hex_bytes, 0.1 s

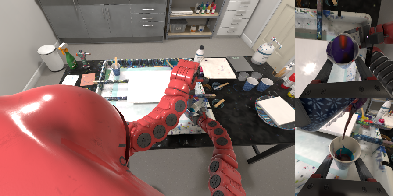R 269 758 504, -26 51 82, 95 0 30, 59. L 224 639 487, 16 99 3, 21 0 -98, 59. Camera 818, 0 78 63, 100 0 0

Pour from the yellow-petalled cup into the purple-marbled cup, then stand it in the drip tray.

8007FF80180080080048E8007FE8097FF8B37FB48D
